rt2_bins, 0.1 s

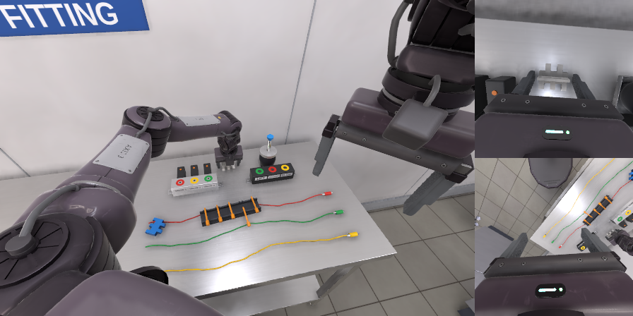R 375 9 443, 0 0 -100, 0 100 0, 110. L 631 448 17, 23 22 -95, 69 -72 0, 76. Base. Camera 126 49 668, 60 41 -69, 57 -82 0

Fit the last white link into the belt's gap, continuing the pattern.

0 128 128 128 128 128 128 0 128 128 128 128 127 128 80 128 128 128
